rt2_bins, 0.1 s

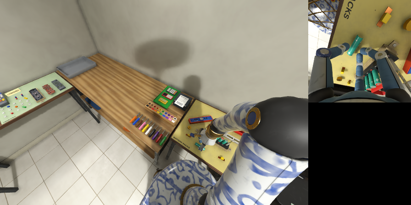R 366 75 816, 4 -3 -100, 100 0 4, 22, tips 0 -36 147, 8 5 146, -9 5 147. Base. Camera 2 197 1504, 51 38 -77, 59 -81 0

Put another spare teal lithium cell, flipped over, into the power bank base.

0 129 132 128 116 127 128 216 128 128 128 128 128 128 128 128 128 128 128 128
